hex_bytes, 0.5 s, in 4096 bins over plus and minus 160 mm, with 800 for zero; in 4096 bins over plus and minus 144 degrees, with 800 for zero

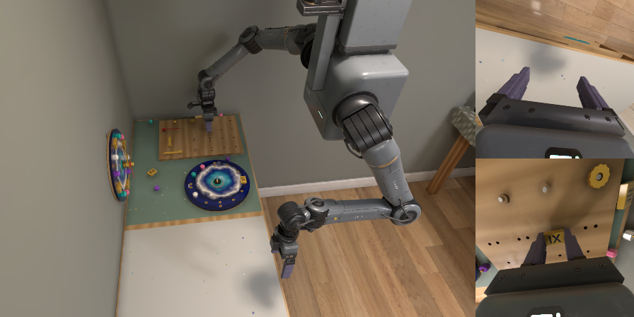R -123 1191 1409, 0 100 0, -14 0 99, 37. L 170 1062 570, -6 98 -19, 22 -18 -96, 94. Base. Camera 1233, 2 71 70, 100 -3 0

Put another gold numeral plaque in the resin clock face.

7E1383598800800800B74800800800800800800000800800800
